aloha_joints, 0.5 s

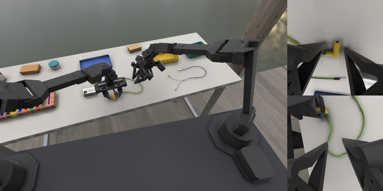R joints 39 25 88 30 53 106, 413 -85 912, -3 49 -87, 99 12 3, 32. L joints 54 41 67 0 70 59, 373 37 854, 3 -3 -100, -9 100 -3, 41. Camera -134 -15 1499, 59 -12 -80, -20 -98 0
[0.947, 0.710, 1.169, -0.005, 1.226, 1.035, 0.63, 0.672, 0.441, 1.529, 0.522, 0.930, 1.850, 0.48]

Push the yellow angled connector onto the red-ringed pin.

[0.947, 0.710, 1.160, -0.007, 1.234, 1.036, 0.63, 0.672, 0.441, 1.529, 0.522, 0.930, 1.850, 0.49]
